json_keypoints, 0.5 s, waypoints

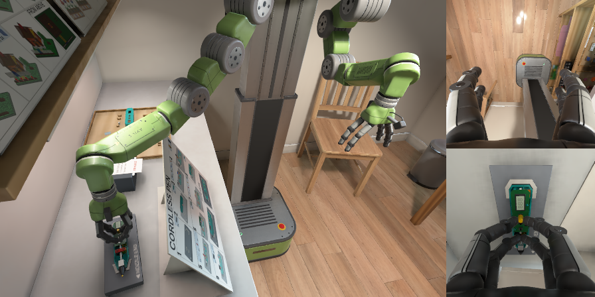R 433 -643 65, 16 2 -99, -15 99 0, 5, tips 19 -10 147, 18 11 147, -18 7 146, -18 -7 146. L 348 172 239, 0 0 -100, 0 -100 0, 126, tips 18 74 147, 18 -74 147, -18 -74 147, -18 74 147. Base. Camera 891 -468 734, -75 20 -63, 22 97 5
{"right": {"points": [413.7, -645.5, 183.5, 434.6, -655.4, 65.0, 430.7, -630.6, 64.9], "thumb": [18.6, -10.0, 146.7], "index": [18.4, 11.1, 146.8], "middle": [-18.4, 6.6, 146.2], "ring": [-18.4, -6.6, 146.1]}, "left": {"points": [348.4, 171.7, 358.9, 348.2, 98.7, 238.9, 348.2, 244.8, 239.0], "thumb": [18.4, 74.0, 146.6], "index": [18.4, -74.1, 146.5], "middle": [-18.4, -74.1, 146.5], "ring": [-18.4, 74.1, 146.5]}, "base": [0.0, 0.0, 0.000]}

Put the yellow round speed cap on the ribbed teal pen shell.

{"right": {"points": [413.6, -645.8, 181.7, 434.2, -653.6, 63.3, 431.0, -633.4, 63.2], "thumb": [18.5, -5.6, 144.9], "index": [21.4, 4.1, 143.8], "middle": [-18.4, 3.3, 145.0], "ring": [-18.4, -3.3, 144.9]}, "left": {"points": [348.5, 171.6, 358.9, 348.3, 98.7, 238.8, 348.3, 244.8, 238.9]}, "base": [-0.2, 0.0, 0.000]}
